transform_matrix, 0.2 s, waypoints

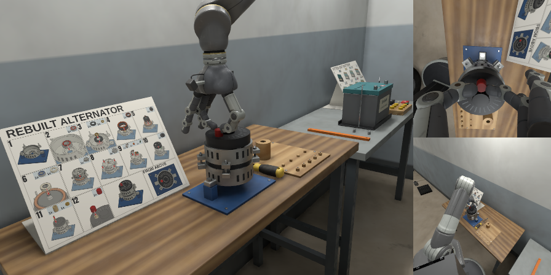R 577 -312 183, 0 0 -100, 40 -91 0, 15, tips 0 -21 157, 30 99 175, 0 17 158, -30 94 176. Base. Camera 900 428 433, -34 -88 -31, -92 38 -7
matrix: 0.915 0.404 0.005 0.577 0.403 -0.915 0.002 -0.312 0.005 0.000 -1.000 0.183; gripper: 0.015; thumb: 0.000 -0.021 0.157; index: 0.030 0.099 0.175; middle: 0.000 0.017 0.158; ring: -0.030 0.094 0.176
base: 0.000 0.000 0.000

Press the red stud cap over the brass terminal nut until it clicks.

matrix: 0.916 0.402 0.002 0.577 0.402 -0.916 0.003 -0.312 0.003 -0.003 -1.000 0.187; gripper: 0.000; thumb: 0.000 -0.014 0.155; middle: 0.000 0.008 0.156
